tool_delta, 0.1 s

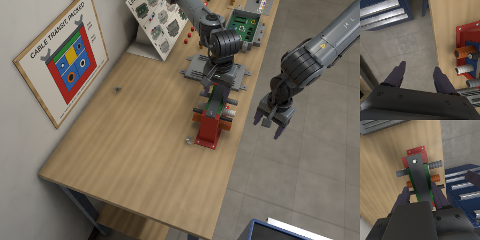R 122 717 619, 0 100 0, 92 0 -40, 55. L 290 773 520, 0 100 0, -72 0 70, 70. Base. Camera 894, 0 81 58, 100 0 0

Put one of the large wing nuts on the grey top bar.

R505467487499501527500 L500500500 B500500500
